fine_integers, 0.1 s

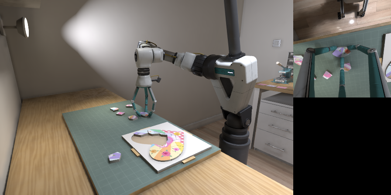R 498 -164 828, 0 0 -100, 57 82 0, 44, tips 0 -28 199, 25 14 199, -25 14 199. Base. Camera 850 628 1169, -40 -87 -28, -90 43 -3
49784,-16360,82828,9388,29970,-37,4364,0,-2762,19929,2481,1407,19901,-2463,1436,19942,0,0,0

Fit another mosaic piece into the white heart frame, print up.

49787,-16355,82831,9388,29971,-26,2637,0,-1883,19749,1517,840,19713,-1379,850,19653,-3,-1,-2
